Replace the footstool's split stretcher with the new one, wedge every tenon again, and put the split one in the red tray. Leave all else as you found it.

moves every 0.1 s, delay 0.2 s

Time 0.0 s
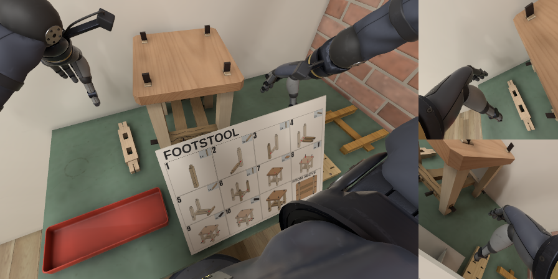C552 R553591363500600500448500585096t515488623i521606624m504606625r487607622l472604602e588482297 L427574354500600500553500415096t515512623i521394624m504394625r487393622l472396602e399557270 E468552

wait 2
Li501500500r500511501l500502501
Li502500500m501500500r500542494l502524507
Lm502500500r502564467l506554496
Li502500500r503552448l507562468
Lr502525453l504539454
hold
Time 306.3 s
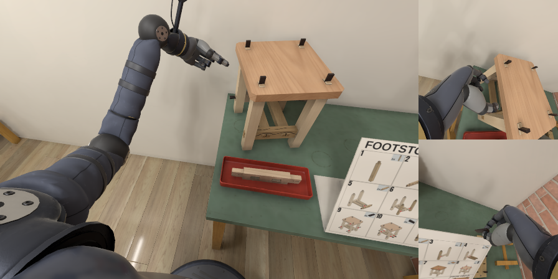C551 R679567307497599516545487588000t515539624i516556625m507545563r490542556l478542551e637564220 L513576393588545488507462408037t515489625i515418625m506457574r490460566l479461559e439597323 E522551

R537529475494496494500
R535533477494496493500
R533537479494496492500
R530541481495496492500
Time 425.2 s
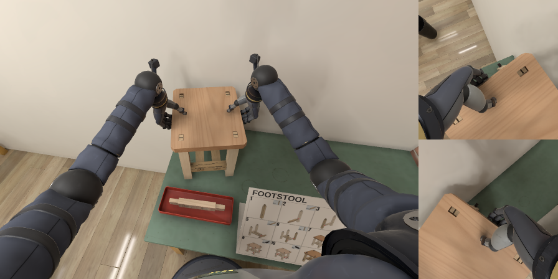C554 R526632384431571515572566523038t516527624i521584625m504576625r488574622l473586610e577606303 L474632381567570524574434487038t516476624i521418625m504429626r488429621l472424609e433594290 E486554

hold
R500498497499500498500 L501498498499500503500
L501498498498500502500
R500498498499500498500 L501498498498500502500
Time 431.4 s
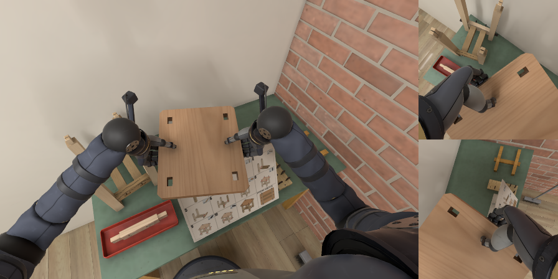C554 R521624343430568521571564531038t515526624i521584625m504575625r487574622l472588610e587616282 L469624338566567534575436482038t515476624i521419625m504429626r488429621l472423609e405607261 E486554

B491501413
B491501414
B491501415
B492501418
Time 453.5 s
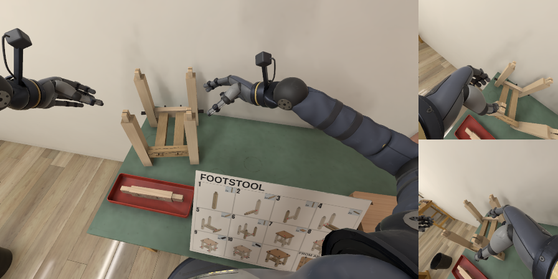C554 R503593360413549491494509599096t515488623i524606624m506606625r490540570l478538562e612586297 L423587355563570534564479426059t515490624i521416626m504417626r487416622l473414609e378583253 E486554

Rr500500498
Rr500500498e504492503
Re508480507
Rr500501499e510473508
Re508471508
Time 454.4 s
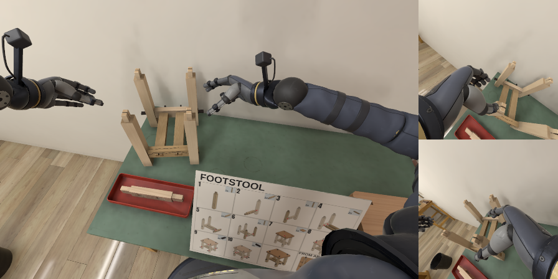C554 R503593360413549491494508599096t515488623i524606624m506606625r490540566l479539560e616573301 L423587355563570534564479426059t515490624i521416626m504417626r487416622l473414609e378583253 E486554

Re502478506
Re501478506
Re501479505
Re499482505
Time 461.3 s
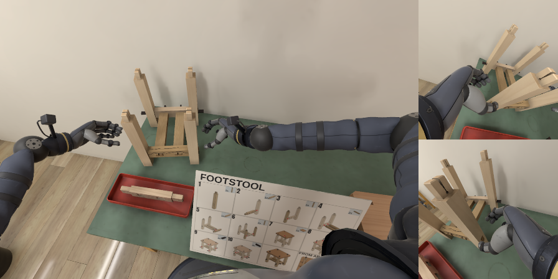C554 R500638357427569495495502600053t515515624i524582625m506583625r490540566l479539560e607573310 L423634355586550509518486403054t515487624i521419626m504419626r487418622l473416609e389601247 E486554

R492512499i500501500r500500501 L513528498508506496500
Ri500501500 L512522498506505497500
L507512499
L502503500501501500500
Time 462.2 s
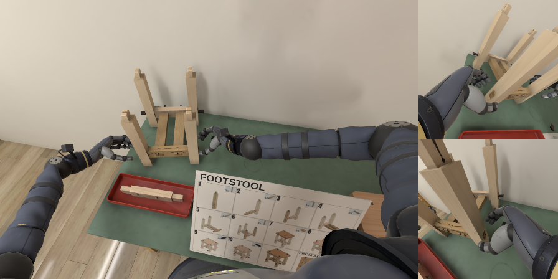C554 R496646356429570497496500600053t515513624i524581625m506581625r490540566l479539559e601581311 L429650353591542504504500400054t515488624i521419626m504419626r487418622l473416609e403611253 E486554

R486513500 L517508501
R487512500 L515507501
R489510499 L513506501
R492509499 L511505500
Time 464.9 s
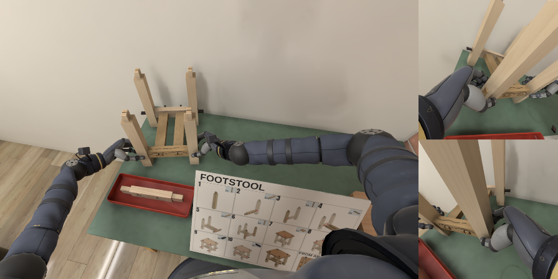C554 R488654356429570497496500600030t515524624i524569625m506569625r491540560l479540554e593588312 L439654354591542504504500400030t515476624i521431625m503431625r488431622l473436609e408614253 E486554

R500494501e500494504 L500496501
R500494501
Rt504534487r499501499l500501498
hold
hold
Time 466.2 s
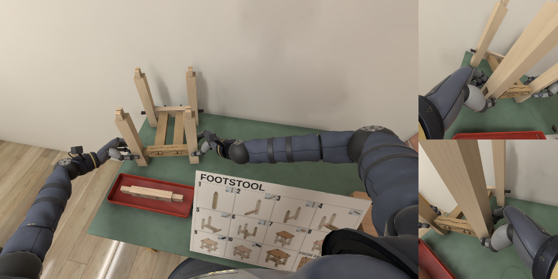C554 R488653356429570497496500600030t515524624i524568625m506569625r490542556l479542551e593586313 L434653354591542504504500400030t515476624i521431625m503431625r488431622l473436609e406612254 E486554

L496499500
L492499499
L489498499
L489499499
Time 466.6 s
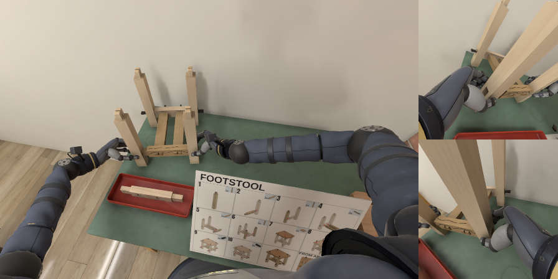C554 R488653356429570497496500600030t515524624i524568625m506569625r490542556l479542551e593586313 L433653354591542504504500400030t515476624i521431625m503431625r488431622l473436609e406612254 E486554

L490499500
Rt505534487i497481494r500501500 L491499499
L494499499
hold
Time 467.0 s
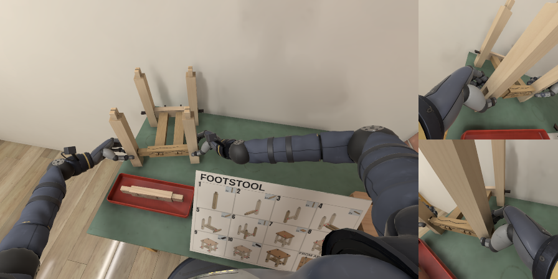C554 R488653356429571497496500600030t515524624i524568625m506569625r490542556l479542551e593586313 L428653353591542504504500400030t516476624i521431625m503431625r488431621l473436609e405611255 E486554

Lt501467488m501511497
hold
L500498499
L494495497
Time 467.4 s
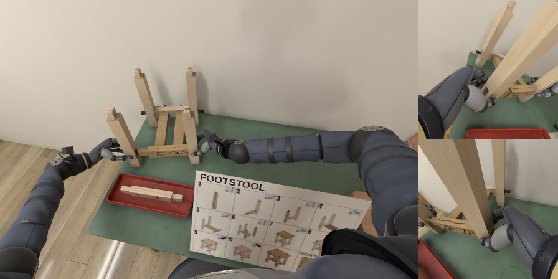C554 R488653356429570497496500600030t515524624i523568625m506569625r490543556l479542551e593586313 L427653353591542504504500400030t516476624i521431625m503431625r488431621l473436609e405611255 E486554

L489493495501500500500
L489498495502501500500
L492505495502501499500
L496507498
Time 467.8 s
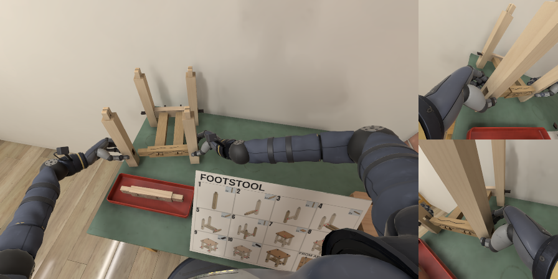C554 R488653356429570497496500600030t515524624i523568625m506569625r490543556l479542551e593586313 L424652352591542504504501400030t516476624i521431625m504431626r488431621l473436609e403610254 E486554

L499506499
hold
L501501499
hold
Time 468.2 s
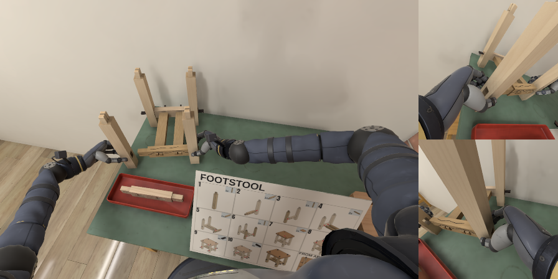C554 R488653356429570497496500600030t515524624i523568625m506568625r490543556l479542551e593586313 L423654352591541504504502400030t516476624i521431625m504431626r488431621l473436609e404610256 E486554

hold
L500499500
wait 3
L500500500t500479494i500513497m501507498r500503499
Lt500496500i500502500m500501500r500501500
Lt500501500i500499500m500499500r500499500l500499500
Lt500502500i500497500m500497500r500497500l500497500
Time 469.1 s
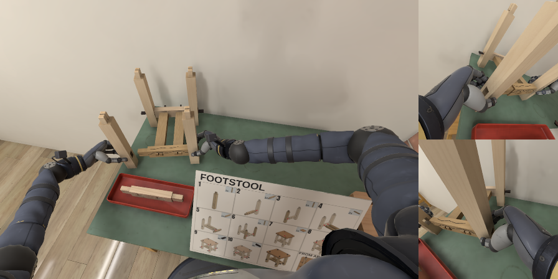C554 R488653356429570497496500600030t515524624i523568625m506568625r490543556l479542551e593586313 L423654352591541504503502400030t516476624i521431626m504431626r488431621l473436609e404610256 E486554

Lt500502499i500496500m500496500r500496500l500495500
Lt500506500i500494500m500494500r500493500l500491500
Lt499511500i500490500m500490500r500489500l501487500
Lt499508500r500491500l500488500
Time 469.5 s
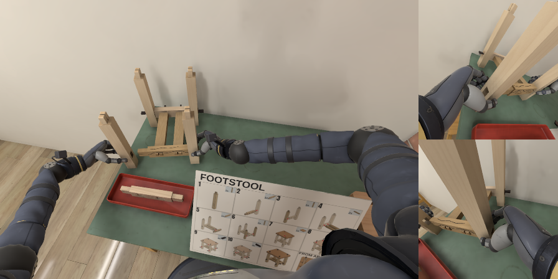C554 R488653356429570497496500600030t515524624i523568625m506568625r490543556l479542551e593586313 L423654352591541504503502400036t516479624i521428626m504428626r488429621l473433609e404610256 E486554

Ll500491500
Ll499495500
Lt500499500
hold
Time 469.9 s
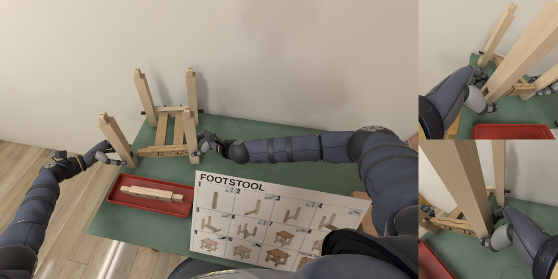C554 R488653356429570497496500600030t515524624i523568625m506568625r490543556l479542551e593586313 L423654352591541504503502400055t515488624i521419626m504419626r488418622l473419610e404610256 E486554

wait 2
L492497498
L483494498
L478491498
L478490499
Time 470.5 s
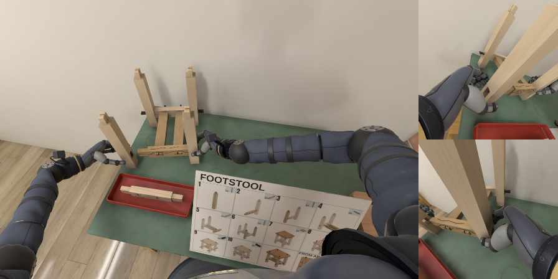C554 R488653356429570497496500600030t515524624i523568625m506568625r490543556l479542551e593586313 L420654351591541504504502400054t515487624i521418626m504418626r488418622l472416610e404609256 E486554

L478490499
L481491499
L488494499
hold
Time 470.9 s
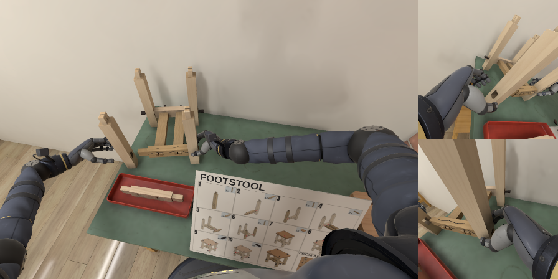C554 R488653356429570497496500600030t515524624i523568625m506568625r490543556l479542551e593586313 L410649351591541504504502400054t515487624i521418626m504418626r488418622l472416610e399605259 E486554

hold
L500499500
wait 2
Lt500501500i500499500
Lt500506501i501493501m500496500r500506499l500501500
Lt500515501i501488501m501488501r501526488l503517498
Lt500521499i502480499m502480500r502538468l506538484
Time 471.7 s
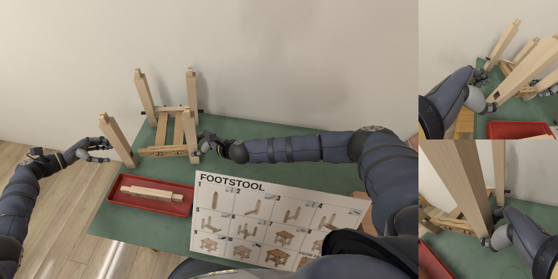C554 R488653356429570497496500600030t515524624i523568625m506568625r490543556l479542551e593586313 L409649351591541504503502400054t515488624i521418626m504418626r488418622l472416610e399604260 E486554

Lt500518498i502483498m502480499r502534454l506542462
Lt500511498i502489498r501516458l503526454
Li501496499m501494499r501504476l501508469
Ll500500486
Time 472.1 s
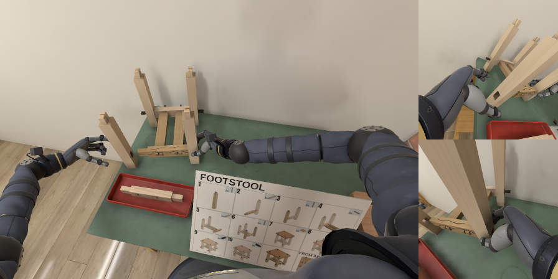C554 R488653356429570497496500600030t515524624i523568625m506568625r490543556l479542551e593586313 L409649351591541504504502400094t515507624i523398626m505400626r489456591l478454594e399604260 E486554

Ll500499496
L498496493500498501500t500492501i500508501m500509500r500500499l501499497
L493489482500496502500t500489501i500512501m500512500
L492482470500494503500t500488501i500511500m500512500
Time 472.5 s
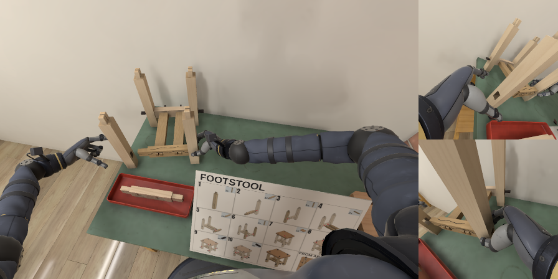C554 R488653356429570497496500600030t515524624i523568625m506568625r490543556l479542551e593586313 L409649351591541504504502400096t515512623i524395624m506394625r490460567l478462561e399604259 E486554

L496477461500493505500t500488500m500512500
L507476458501495508500t500488500i500507499m500512500e479495432
L519476458501499510500t500487500i500512500m500512500
L531479462501503512500t500488500i500513500m500511500
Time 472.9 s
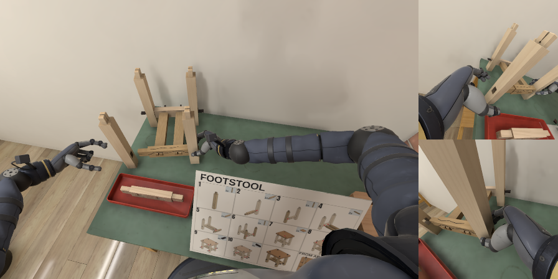C554 R488653356429570497496500600030t515524624i523568625m506568625r490543556l479542551e593586313 L407642340588546511512502401076t515499624i524408625m506408625r490460566l479461560e393608238 E486554

L540483469500506514500t500496500i500510500m500505500
L547486478499508515500t500497500m500504500
L550489486499509515500t500502500i500501500m500501500
L552489494498508516500t500492499i500503499m500505499r500500499l500500499
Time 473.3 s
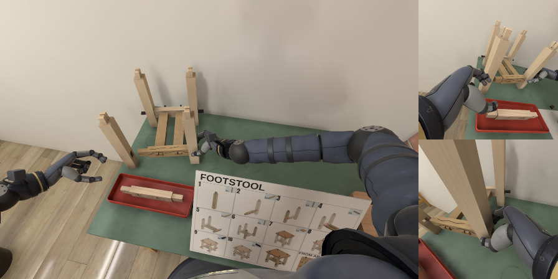C554 R488653356429570497496500600030t515524624i523568625m506568625r490543556l479542551e593586313 L418634324578561510509505401049t515485624i524421625m506422625r490460566l479461560e384600217 E486554

L553489503497505517500t500498500i500501500m500501500l500501500
L550488513498501517500t500493499i500504499m500504499l500500499e514519537
L545487524499497517500t500501500i500499500m500499500l500500501
L538489534501494517500i500499500
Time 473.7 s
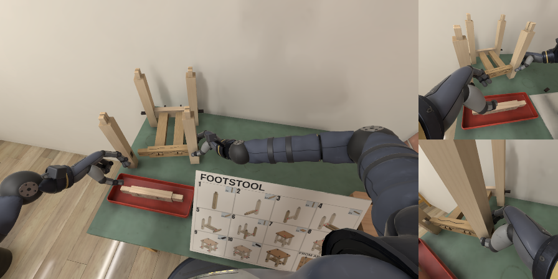C554 R488653356429570497496500600030t515524624i523568625m506568625r490543556l479542551e593586313 L439631321562579500497502400042t515481624i524424625m506425625r490460566l479461559e381596221 E486554

L531494541502493517500i500498501m500498501
L526502543501493517500
L521510543500495517500
L517517538499498515500
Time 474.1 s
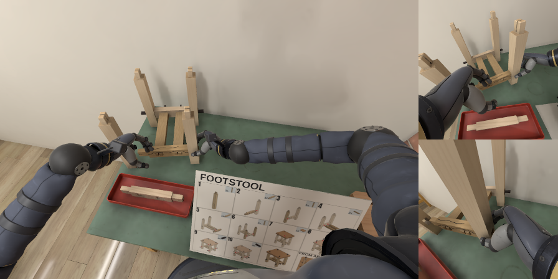C554 R488653356429570497496500600030t515524624i523568625m506568625r490543556l479542551e593586313 L455627334541591504503503400043t515482624i524424625m506424625r490460566l479461560e394607243 E486554

L513521530498500513500
L509522521497502510500
L507520515497502508500
L504514509498502506500
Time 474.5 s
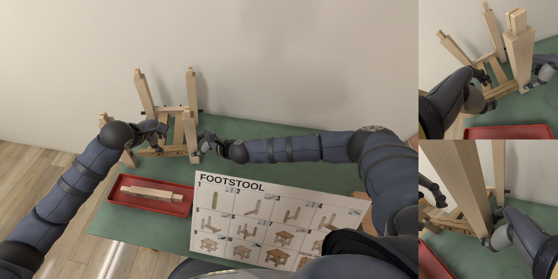C554 R488653356429570497496500600030t515524624i523568625m506568625r490543556l479542551e593586313 L462633350520598503507502400044t515482624i524424626m506424625r490460566l479461560e407609262 E486554

L502507504
hold
hold
hold
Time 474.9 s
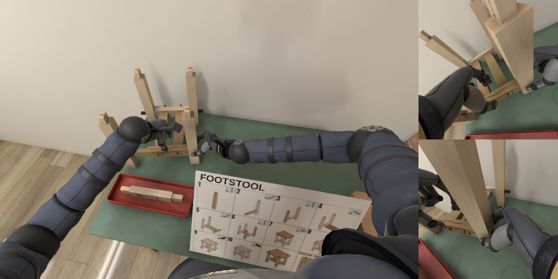C554 R488653356429570497496500600030t515524624i523568625m506568625r490543556l479542551e593586313 L464640355511599499504499400044t515482624i524424626m506424625r490460566l479461560e412608267 E486554

hold
L499509499500499499500
L499518499
L499522499
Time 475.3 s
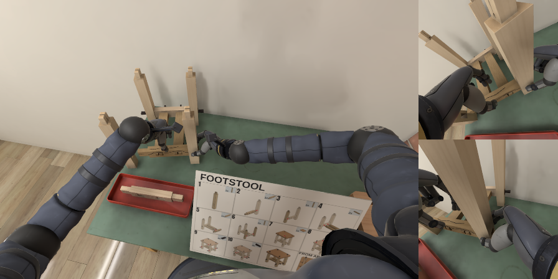C554 R488653356429570497496500600030t515524624i523568625m506568625r490543556l479542551e593586313 L464640355511599499504499400044t515482624i524424626m506424625r490460566l479461560e412608267 E486554

L499520500500500499500
L500517499
L500513499
L500508499
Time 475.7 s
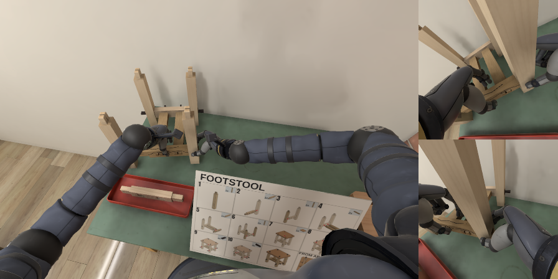C554 R488653356429570497496500600030t515524624i523568625m506568625r490543556l479542551e593586313 L464648355513599499505499400044t515482624i524424626m506424625r490460566l479461560e413611264 E486554

hold
hold
hold
Lt500495501i500505500m500505500
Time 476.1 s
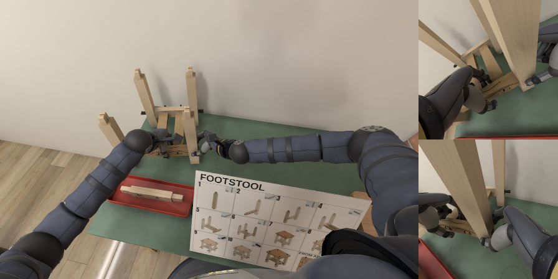C554 R488653356429570497496500600030t515524624i523568625m506568625r490543556l479542551e593586313 L464652355513599499505499400044t515482624i524424626m506424625r490460566l479461560e414612263 E486554

hold
Lt500495500i500506500m500505500
Lt500494500i500506500m500506500
Lt500495500i500506500m500505500
Lt500496500i500506500m500506500
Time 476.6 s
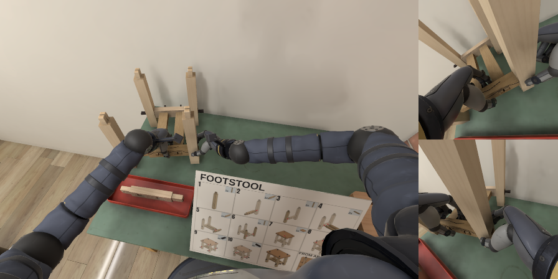C554 R488653356429570497496500600030t515524624i523568625m506568625r490543556l479542551e593586313 L464652355513599499505499400032t515476625i524430626m506430626r490460566l479461560e414612263 E486554

Lt500495500i500506500m500506500
Lt500495500i500503500m500506500
Lt500495500i500500499m500501500
Lt501490497i499506498m500505497l500500499
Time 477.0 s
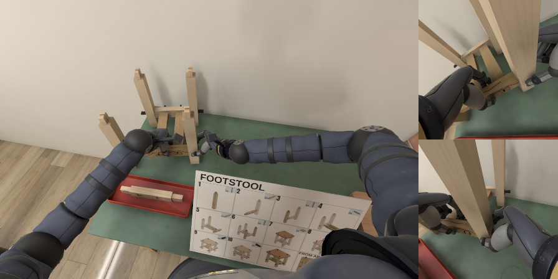C554 R488653356429570497496500600030t515523624i523568625m506568625r490543556l479542551e593586313 L463652355513599499505499400022t515472625i524435626m506435626r490460566l479461560e414612263 E486554

Lt502480493i498512496m499510495r500500497l501500497
Lt503472489i498517495m499515493
Lr500500497
Lt503473489r500500497l501500497
hold
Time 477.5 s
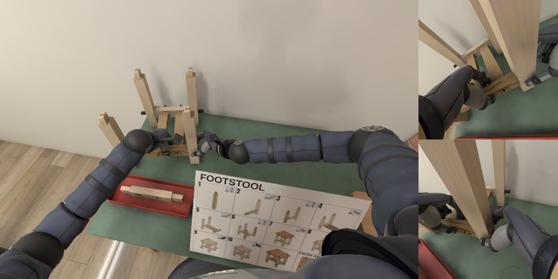C554 R488653356429570497496500600030t515524624i523568625m506568625r490543556l479542551e593586313 L463652355513599499505499400019t515470624i524436625m506436625r490460563l479461558e414612263 E486554

Lr500500497
Lr500499497l500500498
R503498500
R508498500 Lr500499498l500500498
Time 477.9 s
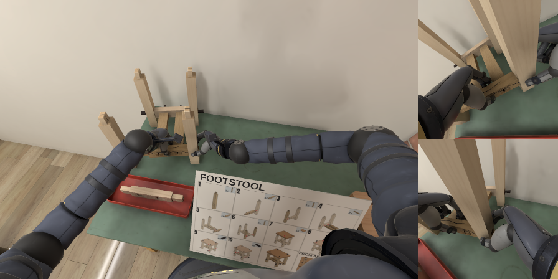C554 R488653356429570497496500600030t515524624i523568625m506568625r490543556l479542551e593586313 L463652355513599499505499400018t515470624i524437625m506436625r490461560l479461555e414612263 E486554

R511498500
R513498500 Lr500499498l500499498
R511498500
R506497500
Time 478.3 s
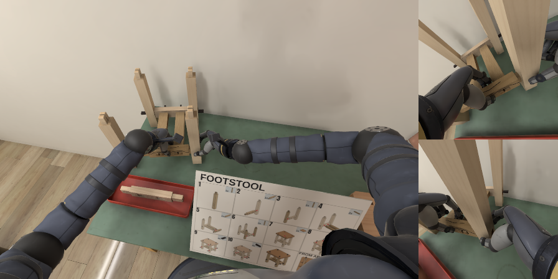C554 R491652356429570497496500600030t515524624i523568625m506568625r490543556l479542551e595586312 L464652355513599500505499400018t516470624i525437625m506436625r491460558l479461553e414612263 E486554

Lr499498499l500499499
hold
hold
R505498500t504535486
R509498500
